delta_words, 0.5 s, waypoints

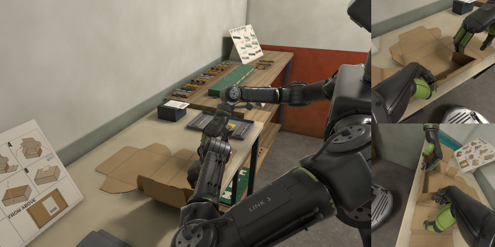R 117 577 917, 9 99 -10, -72 0 -69, 61, tips 15 9 124, 21 84 125, 4 85 125, -13 86 121, -28 88 109. L 69 584 742, 37 90 23, 80 -18 -58, 0, tips 16 -42 123, 21 -55 124, 5 -55 125, -12 -53 122, -27 -53 109. Base. Camera 638, -1 44 90, 100 2 0

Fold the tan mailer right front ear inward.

R right 1 up 1 near 54 tipaway 0 open 1t500500500i501502500m500500500r500500500l500500500 L right 2 down 6 near 1 tipright 1t504469483i499516492m500510495r500505498l500500500 B500500500
